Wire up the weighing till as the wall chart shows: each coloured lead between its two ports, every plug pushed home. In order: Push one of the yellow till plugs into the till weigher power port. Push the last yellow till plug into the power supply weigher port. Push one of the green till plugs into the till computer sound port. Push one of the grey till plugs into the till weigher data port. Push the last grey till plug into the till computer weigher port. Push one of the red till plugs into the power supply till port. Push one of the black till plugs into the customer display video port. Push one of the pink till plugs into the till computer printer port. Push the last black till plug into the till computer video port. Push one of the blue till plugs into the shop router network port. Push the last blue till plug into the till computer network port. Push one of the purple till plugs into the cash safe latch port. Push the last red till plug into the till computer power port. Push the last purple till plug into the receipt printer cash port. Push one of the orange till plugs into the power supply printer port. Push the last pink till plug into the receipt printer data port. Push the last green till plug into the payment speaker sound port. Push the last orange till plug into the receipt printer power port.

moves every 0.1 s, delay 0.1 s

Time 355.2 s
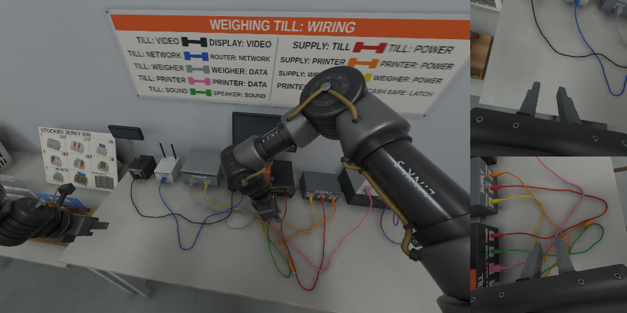C542 R540639325550587496492500400022e548535321 L395635317508590542599500483030e344551251 E500542

R507508482500521500500e515510504
R507508482500520500500e511502502
R507509482500521500500e512502502
R507509482500521500500
R507509482500521500500
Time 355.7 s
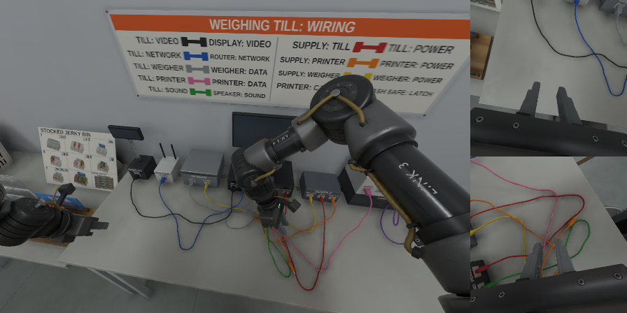C542 R543643317546587481461500408022e554539323 L395635317508590542599500483030e344551251 E500542

R507509483499520500500
R507510484499520500500
R506511484500521500500
R505511484500521500500
R504513486500521501500
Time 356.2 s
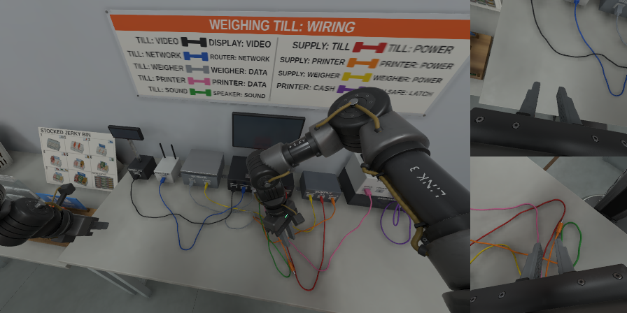C542 R547648308537586465431500428022e566546324 L395635317508590542599500483030e344551251 E500542

R503515489500521501500
R502516492500521500500
R500515495500520500500
R498513498500518500500
R498510499500516500500
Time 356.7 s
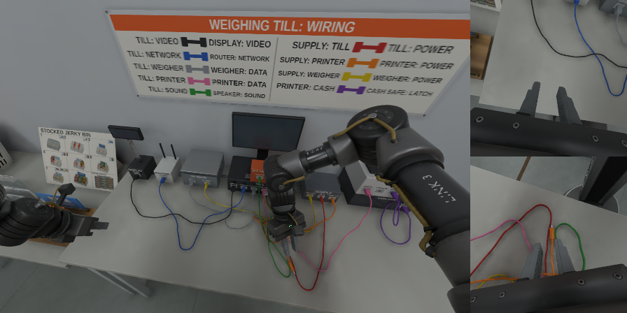C542 R548655303520587454408500460022e579554324 L395635317508590542599500483030e344551251 E500542

R499506499500511500500
hold
hold
hold
R500502496500500500496
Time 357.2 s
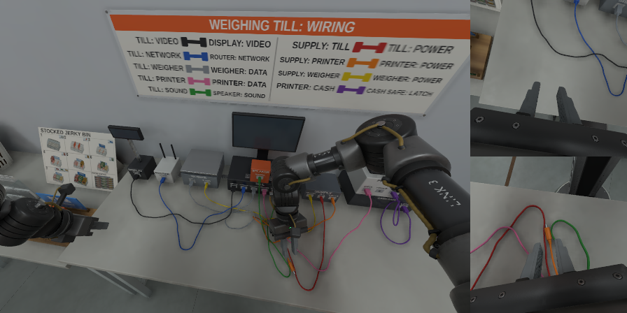C542 R547658302513587452403500475022e584558323 L395635317507590542599500483030e344551251 E500542

R502505491
R503510486500499500500
R504513486
R503515489e504517497
R502515495500499500500e505520496
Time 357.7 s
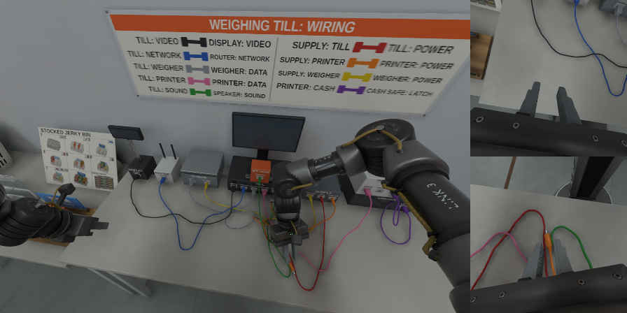C542 R548662298513587452403500474018e585561322 L395635317507590542599500483030e344551251 E500542

R501512498
R500509499500499500495
R500505500
R500503500
hold
